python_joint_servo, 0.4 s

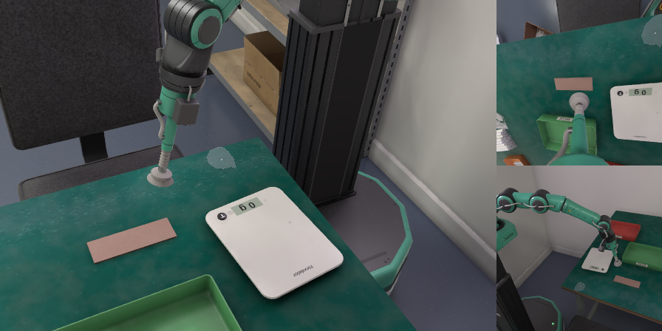R joints 71 73 7 39 0 45 -72, 277 -644 128, 9 -26 -96, 1 97 -26, 40. Torso joints 786. Camera 915 -857 753, -65 39 -66, 46 89 7
arm.servo_j([1.247, 1.279, 0.125, 0.677, 0.006, 0.786, -1.250])
arm.gripper.move(0.040)
torso.move(0.786)

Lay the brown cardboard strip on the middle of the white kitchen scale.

arm.servo_j([1.248, 1.274, 0.127, 0.677, 0.007, 0.788, -1.251])
torso.move(0.749)
